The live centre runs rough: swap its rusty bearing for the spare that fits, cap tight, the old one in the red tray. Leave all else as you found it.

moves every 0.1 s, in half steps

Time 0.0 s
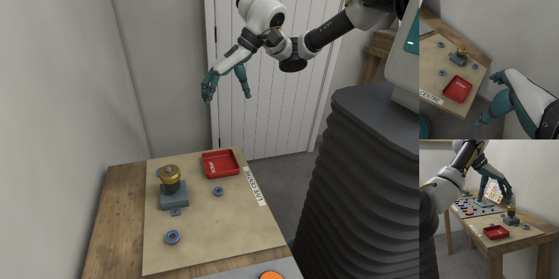C536 R509574402500600500401500483096t515488623i521606624m504606625r487607622l472604602e572565462

R501498497
hold
Ri501500500r500489501l500498501
Ri502500500m501500500r500458494l502476507
Ri502500500m502500500r502437467l506446496
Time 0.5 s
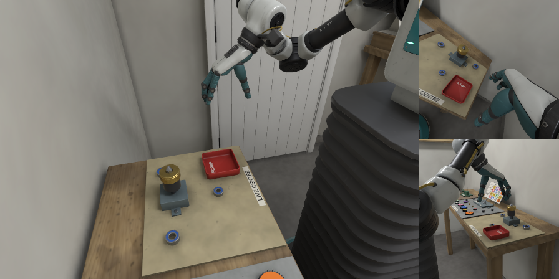C536 R509574402500600500401500483096t515488623i523605624m505606625r487576620l473588608e572565462

Rm502500500r503450448l507440468
Rl505463455
Rl501489465
Rl500500486
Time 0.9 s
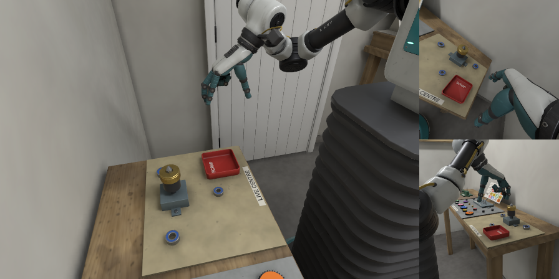C536 R509574402500600500401500483096t515488623i523606624m506606625r490539571l478538564e572565462

Rr500501495l500501494
B498502505
Rr500500498 B494506519
Rr500500499 B489512536
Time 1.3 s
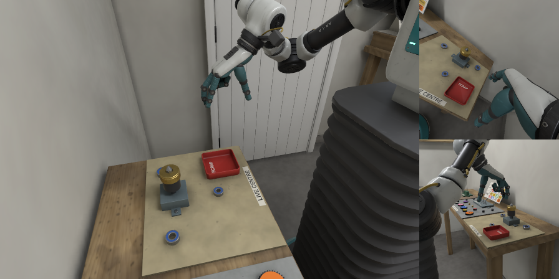C536 R509574397500600500402500480096t515488623i523606624m506606625r490540567l479539560e571565460

B484517551
B480520560
B479521563
B480520560
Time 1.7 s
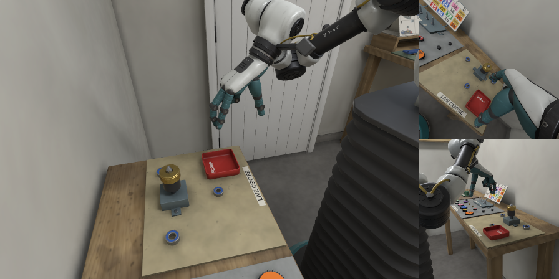C536 R516573370500600500407500462096t515488623i523606624m506606625r490540566l479539560e564566445

B484516551
B489511536
B494505518
hold
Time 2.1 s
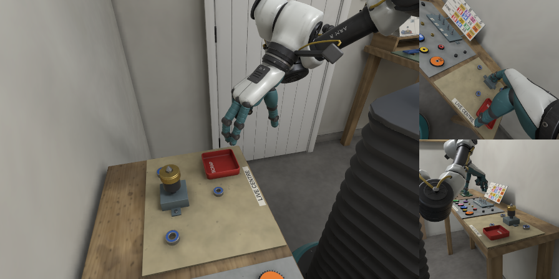C536 R520574358500600500411500454096t515488623i523606624m506606625r490540566l479539560e561565436

hold
hold
hold
hold
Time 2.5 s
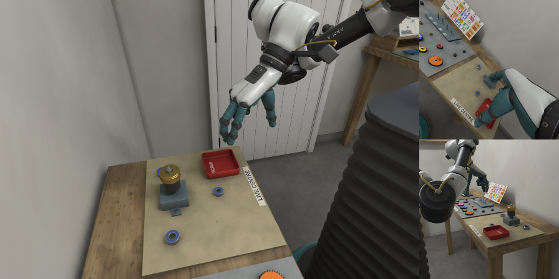C536 R519574359500600500411500454096t515488623i523606624m506606625r490540566l479539560e561565435

hold
hold
hold
hold
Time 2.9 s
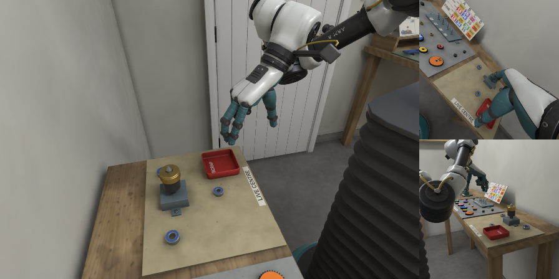C536 R520574359500600500411500454096t515488623i523606624m506606625r490540566l479539560e561565435

R503498497
R505498491497500499500
R509498485494500496500
R511500482488500492500
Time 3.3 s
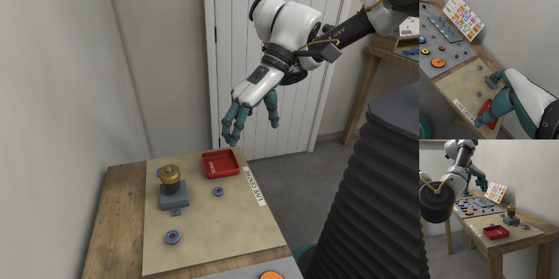C536 R521574357502600497411500454096t515488623i523606624m506606625r490540566l479539560e561566435

R517500475483502488500
R522502470479502483500
R526500462476504480500
R529498458471504476500
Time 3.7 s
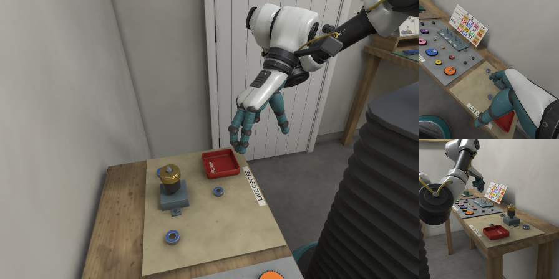C536 R525574351513598482410504456096t515488623i523606624m506606625r490540566l479539560e562567434

R533494452465506472500
R537490450461508467500
R540484447458510462500
R541476446455512454500
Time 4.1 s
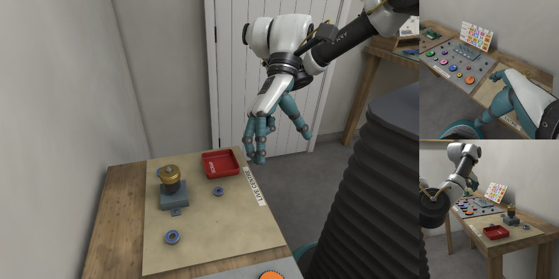C536 R533572340533584457410514458096t515488623i523606624m506606625r490540566l479539560e565570433

R539466445451514450500
R536458449448516443500
R529448454447518436500
R521442460445520428500
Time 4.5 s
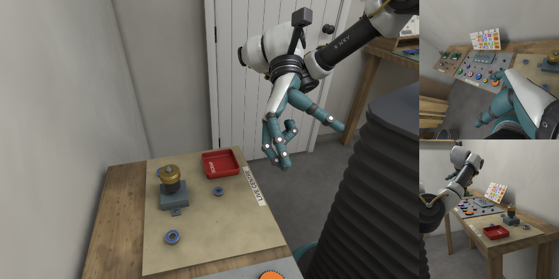C536 R540562330553545428416536460096t515488623i523606624m506606625r490540566l479539560e569574432

R508434465445524422500
R494432476444526416500
R477430488443526407500
R459434501442526401500
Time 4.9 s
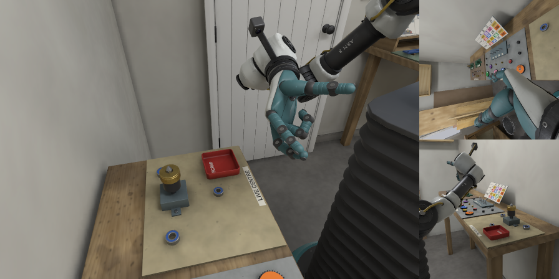C536 R538546326547482414439564453096t515488623i523606624m506606625r490540566l479539560e575579430

R439442515439526396500
R419454530440528391500
R402466545438528388500
R388476558435526391500
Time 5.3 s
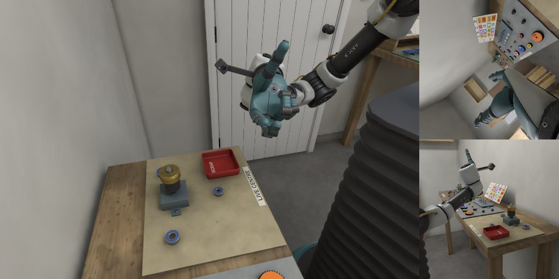C536 R519536333497430428481571432096t515488623i523606624m506606625r490540566l479539560e583583428

R377484567430526395500
R368488577428528401500
R364492584424530405500
R367496585425528411500
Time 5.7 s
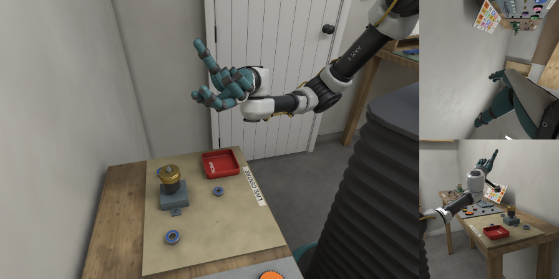C536 R490534351437428472503534406096t515488623i523606624m506606625r490540566l479539560e585586424

R376508580425526418500
R385522572428522419500
R399542559430518420500
R413556542430514420500
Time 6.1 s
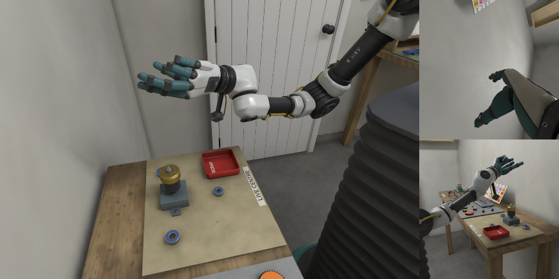C536 R467543366405469508496487401096t515488623i523606624m506606625r490540566l479539560e581587418

R427570522432510419500
R442580502436506417500
R459582483441502419500
R474580472447500421500
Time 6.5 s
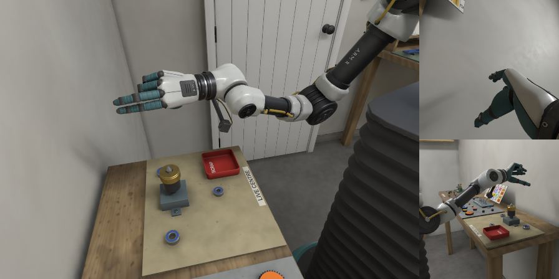C536 R456562367405530512475454415096t515488623i523606624m506606625r490540566l479539560e576587410

R486574465455498426500
R495566460463496429500
R503556459469496433500
R510544460476494438500
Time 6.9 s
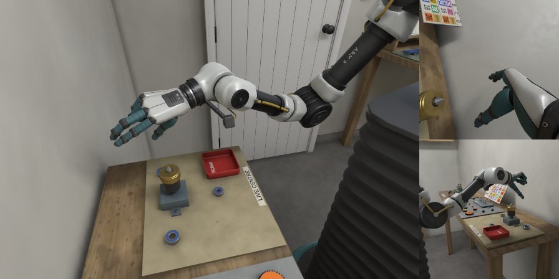C536 R456577359430571497454451426096t515488623i523606624m506606625r490540566l479539560e569585403

R518534461482492442500
R522526466486492445500
R524516471490492450500
R527510477495490454500
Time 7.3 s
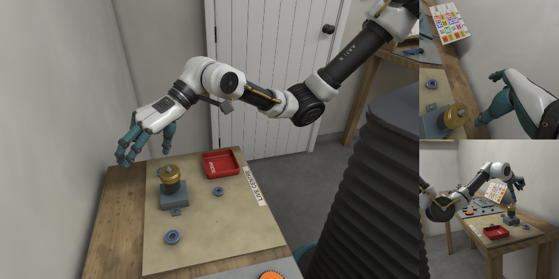C536 R461583352460591487442464427096t515488623i523606624m506606625r490540566l479539560e562582400

R527502481500490461500
R525496488504490465500
R523492496506490471500
R521488503509490476500
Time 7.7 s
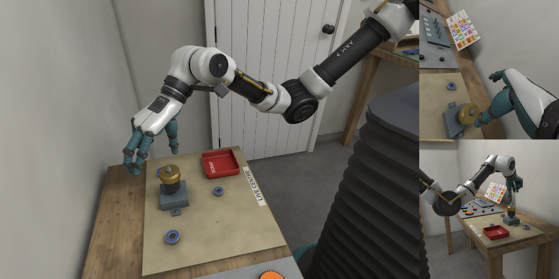C536 R466584350482598488441480422096t515488623i523606624m506606625r490540566l479539560e556577397

R517486508511492480500
R516484510510492484500
R514484511509492487500
R512486512509492487500
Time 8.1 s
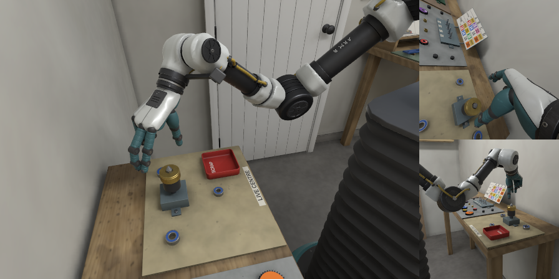C536 R469581353494600494444491418096t515488623i523606624m506606625r490540566l479539560e551573396

R509486511508494490500
R509486509507496492500
R508488507506496495500
R507490506505498496500
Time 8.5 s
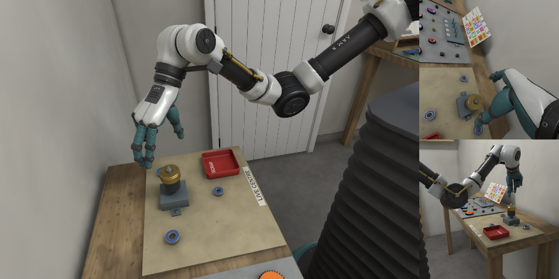C536 R470580355499600499446498416096t515488623i523606624m506606625r490540566l479539560e548571396

R506492504503498497500
hold
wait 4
R504494498
R505492498
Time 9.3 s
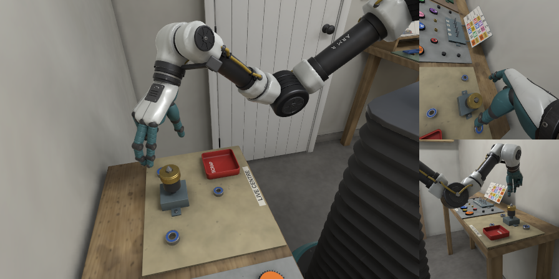C536 R471579355500600500447500416096t515488623i523606624m506606625r490540566l479539560e548570395

hold
hold
hold
R503504501501514502500t500510501i500486501m500489500
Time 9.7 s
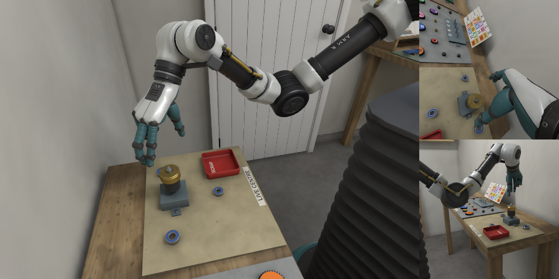C536 R471579355500600500446500416096t515488623i523606624m506606625r490540566l479539560e548570395

R503512501501526502500t500512501i500485501m500488500
R502518499500536500500t500514501i500488500m500488500
R501516497500538500500t500505500m500495500
R502518499500538500500t500504500m500495500
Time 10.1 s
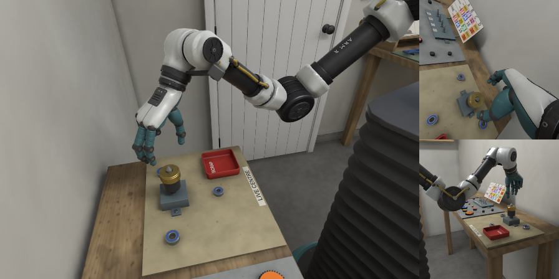C536 R471582356500600500430500429074t515502624i523590625m506593625r490540566l479539560e552574393

R502518499500538500500t500509500i500495500m500496499r500500499l500500499
R503518501502538499500t500502500i501500500m500498500r500501500l501500500
R502518499503538501500
R502516499501538502500
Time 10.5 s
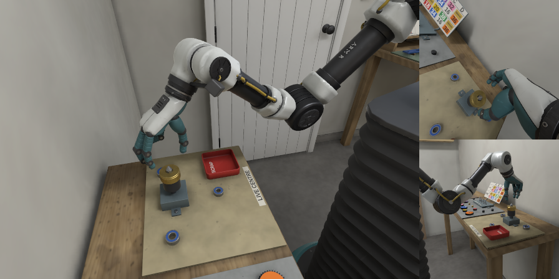C536 R471586356500600500414500449069t515506624i524589625m506590625r490541566l479539560e556578388

R502516499501538502500
R502518499500538500500
R502518499500538500500
R502518499500538500500
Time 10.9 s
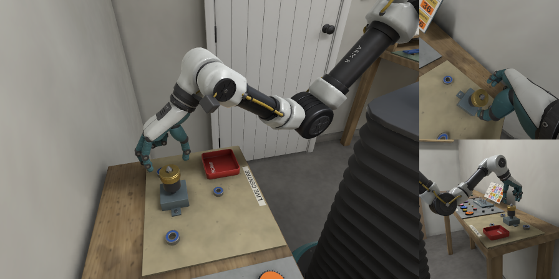C536 R470590356500600500404500473070t515505624i524589625m506590625r490541566l479539560e560580382

R502516499503538501500
R504516498503538501500
R504516498501538502500
R502518499500538500500
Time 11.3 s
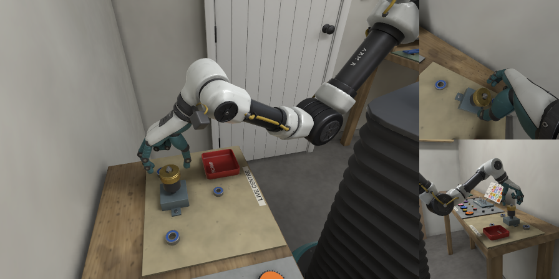C536 R470594356500600500400500499070t515505624i524589625m506590625r490541566l479539560e563581376

R502518499500538500500
R502516499500536500500
R504514498501532502500
R502508499501520502500
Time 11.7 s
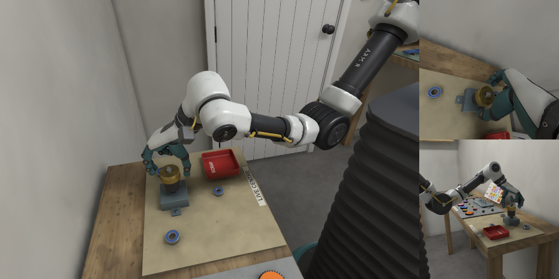C536 R470598356500600500403500523070t515505624i524589625m506590625r490541566l479539560e565581371

R502502499500508500500
R502498499
hold
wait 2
R504496498t500505500i500494500m500495500
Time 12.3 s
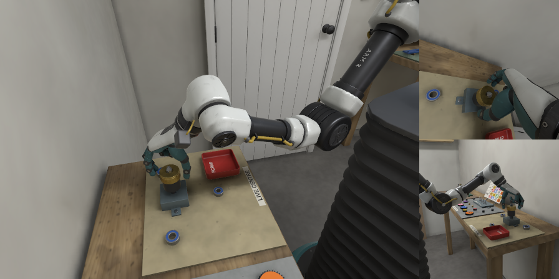C536 R470599356500600500404500527070t515505624i524589625m506590625r490541566l479539560e565581371

hold
Ri500495500m500495500
Rt500504500i500495500m500495500
Rt500504500i500495500m500495500
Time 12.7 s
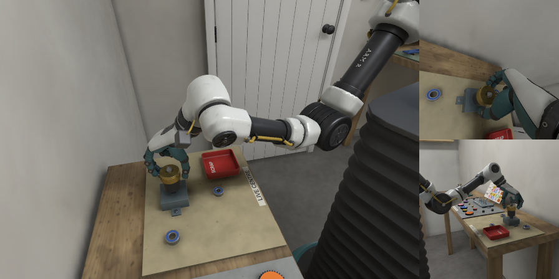C536 R470599356500600500404500527059t515510624i524583625m506584625r490541566l479539560e565581371

Rt500504500i500495500m500495500
Rt500504500i500495500m500495500
Rt500504500i500495500m500495500
Rt500504500i500499500m500495500
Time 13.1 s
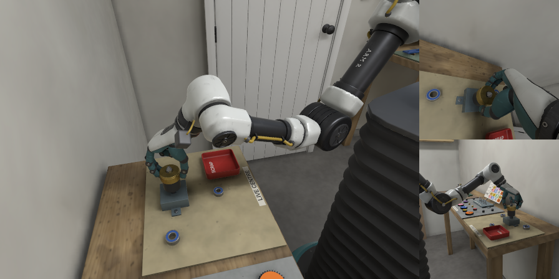C536 R470599356500600500404500527048t515515624i524577625m506577625r490541566l479539560e565581371

Rt500504500i499500500m500499500
Rt500501500i499499500m500499500
Rt501520496i499489498m500490497r500500498l500500499
Rt503539488i498479495m500480493r500500497l500500497
Rt506551478i497472492m499473489
R504496498r500500497l501500497
R504496498500494500500t506551476i497471491m500472489r500500497
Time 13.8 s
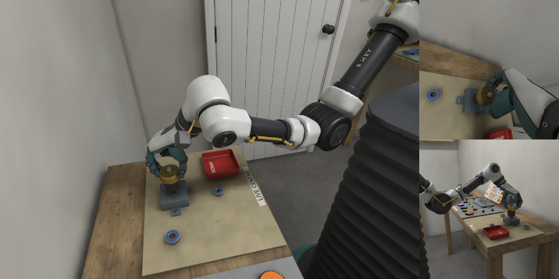C536 R470599356500600500404500527041t515519624i523575625m505575625r490541563l479539557e565581371

R502496499500462500500l500500498
R502496499500426500500r500500497l500500498
R503496497500404500500
R504496494500394500500t500551476m499474489r500500497l500501498
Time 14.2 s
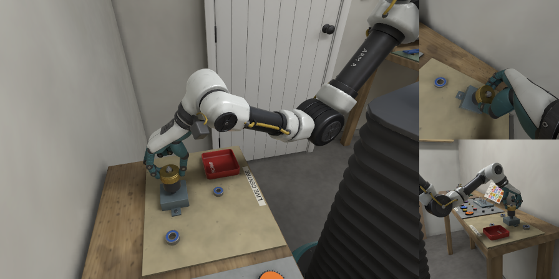C536 R470599356500600501401500487041t521519624i524576625m506574625r491540560l479539554e564582380

R504496494500394500500
R505496496498396501500
R505496498498398501500t503551476r499501498l500501498
R505496498497406499500
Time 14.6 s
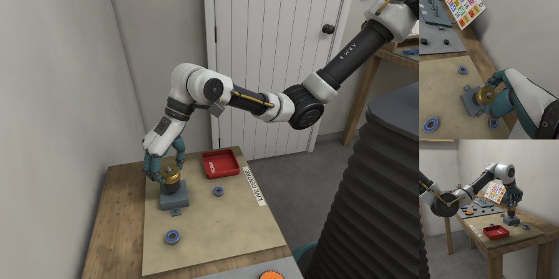C536 R470599356500600501433501426041t515519624i524575625m506575625r490541557l479540552e557578394

R504496498497436499500
R504496498498468501500r500502499l500501499
hold
R504496498500498500500
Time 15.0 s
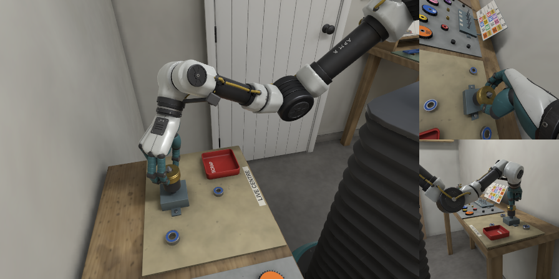C536 R470599356500600500457500410041t514519624i524575625m506575625r490543556l478542551e552574396

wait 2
Rt504540486i498479495m499479493
Rt501515497i499493499m500492498
Rt500499500i500501500m500501500
R503498497t500497500i499503500m501503500
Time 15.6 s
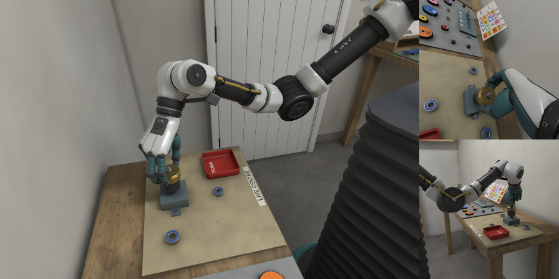C536 R470599356500600500457500410044t513517624i524576625m506576626r490543556l478542550e552574396

R497498484t500496500i500505500m500505500
R488496473t501489499i500512500m500511500r500498504l500498504
R471494476500504500500t502491499i500507500m500507500r500499504l500499503
R459494483500508500500t502498500i499502500m500502500r500498507l501498505
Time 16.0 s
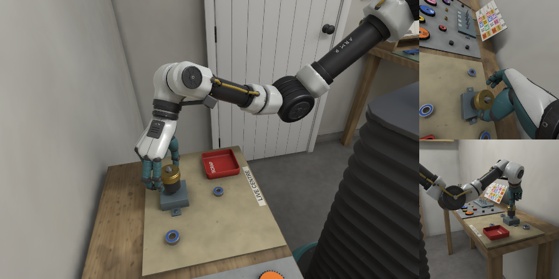C536 R468599353501600500456501410068t515502624i524586625m506585626r490541559l478540553e550572392

R458494480501510502500t500505500
R465494466499510503500t500509500i500498500r500500504l500500502
R485494452498510501500t502512500r500500502l500500502
R505494447498510501500t507513501r500500502
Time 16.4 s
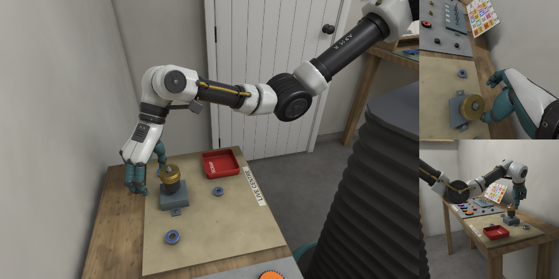C536 R460599349500600501451501413066t506503623i524583625m506584626r490541564l478540557e546568385

R529494454498512501500t512512501
R546496470500512500500t517508501r500500501l500500502
R554500498500512500500t517499501r500500501
R546502523500512500500t511494501
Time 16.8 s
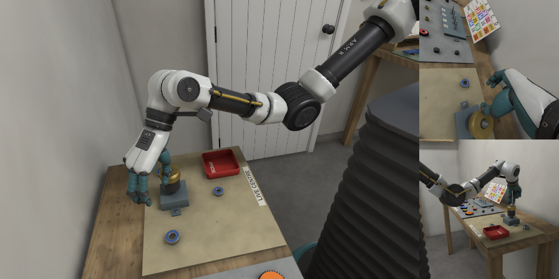C536 R466598342500600500446500416048t518521623i524583625m506584626r490540566l478539559e551573382

R526500543500512500500t505492501l501500501
R507500549500512500500t500491501
R484498547500512500500t496491501
R469498538500510500500t494491501
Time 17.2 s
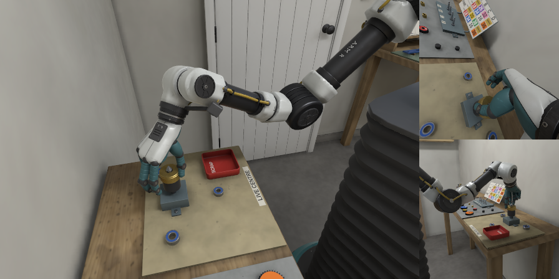C536 R469599350500600500439500421058t529510624i524583625m506584626r490540566l479539560e554576389

R456496520500510500500t491496501
R452496500501510502500t490503501
R456494476501510502500t489510501
R469494457499510503500t488517500
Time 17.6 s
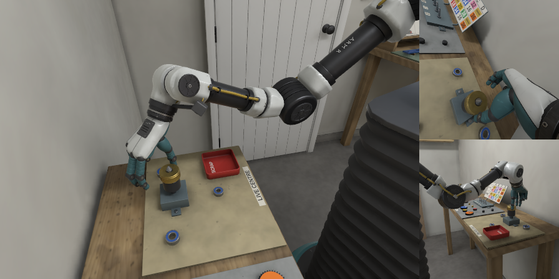C536 R461599353500600501433501425074t516495624i524583625m506584626r490540566l479539560e550572387

R493494446498510501500t495521500
R515494447498510501500t504520500
R538496463500512500500t511513501
R551498486500512500500t514504501
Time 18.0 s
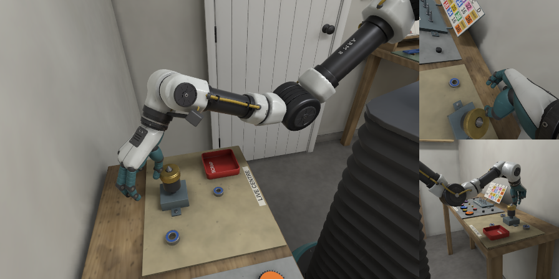C536 R461598344500600500429500429047t506522622i524583625m506584626r490540566l479539560e551572380

R550498513500512500500t512496502
R539500533500512500500t509489502
R518502549500512500500t504485502
R498502554500510500500t498483501
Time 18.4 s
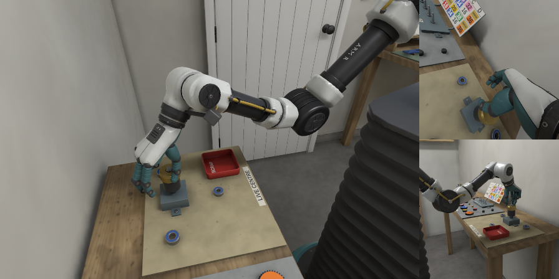C536 R468598348500600500424500435046t526523623i524583625m506584626r490540566l479539560e557578384

R476500548502510499500t492483501
R459498536503510501500t487488501
R451498513501510502500t485499500
R453498488499510503500t488507500
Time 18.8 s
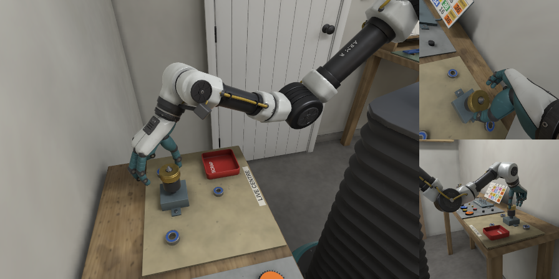C536 R463598356501600501420501440072t519497624i524583625m506584626r490540566l479539560e553575388

R464496464499510503500t491511500
R482496451500510500500t498512500
R507494448500510500500t505512501
R528494456498512501500t512510502
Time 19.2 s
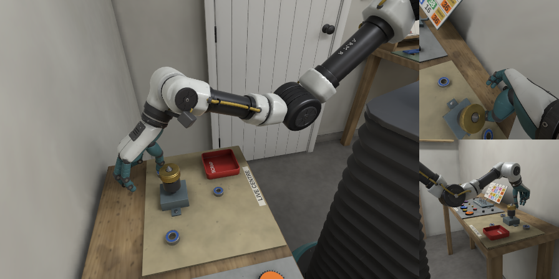C536 R457598349500600501416501445056t500512622i524583625m506584626r490540566l479539560e551572380

R546498475498512501500t516503502
R554500498500512500500t517494502
R548502524502512499500t513486502
R534502542500512500500t506482501
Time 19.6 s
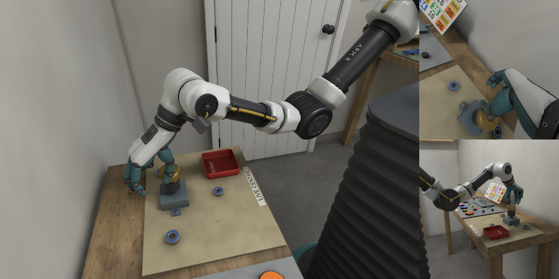C536 R465597346500600500413500451045t522523623i524583625m506584626r490540566l479539560e557578379

R509502553500512500500t499482501
R488502551500510500500t495486500
R468498541502510499500t490493500
R457496522500510500500t488501500
